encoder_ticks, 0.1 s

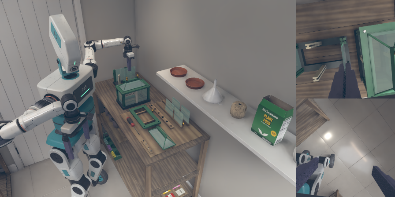R joints 159 73 -129 119 -62 105 -137, 320 -349 342, 0 0 -100, 0 -100 0, 128. L joints 74 124 -69 96 -80 96 22, 162 656 248, 1 1 -100, 73 -68 0, 2. Torso joints 395. Base. Camera 888 -999 1159, -26 79 -56, 95 32 0
3853,2880,575,3405,1347,3247,495,128,2885,3461,1263,3145,1136,3135,2295,2,395,0,0,2048

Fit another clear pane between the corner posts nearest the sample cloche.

3853,2880,575,3405,1347,3247,495,128,2888,3464,1227,3155,1131,3102,2296,0,395,0,0,2048
